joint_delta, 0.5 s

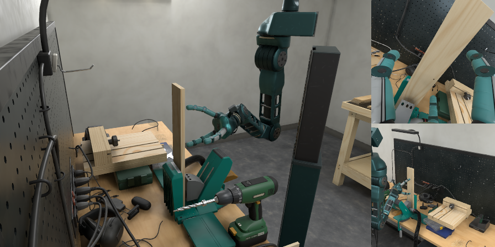R joints -61 -14 143 39 -47 60, 266 374 1235, 66 75 -2, 75 -66 2, 148, tips 0 -84 153, 73 42 153, -73 42 153. Torso joints 811. Camera -39 1188 1618, 36 -85 -38, -92 -39 0

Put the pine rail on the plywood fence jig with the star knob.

R517488501498535500500t500500500i500500500m500500500
